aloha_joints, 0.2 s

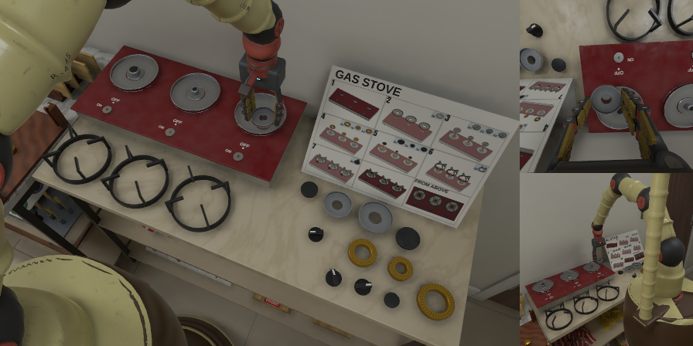R joints 8 34 30 75 -1 40 -7, 677 -94 1025, 0 -1 -100, 1 100 -1, 60. Torso joints 421. Base. Camera 111 -328 1790, 46 20 -87, 38 -92 -1
[0.141, 0.599, 0.532, 1.306, -0.016, 0.695, -0.115, 0.46, 0.421, 0.000, 0.000, 0.000]

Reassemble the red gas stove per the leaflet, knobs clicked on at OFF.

[0.058, 0.621, 0.525, 1.282, -0.007, 0.701, -0.040, 0.38, 0.421, 0.000, 0.000, 0.000]
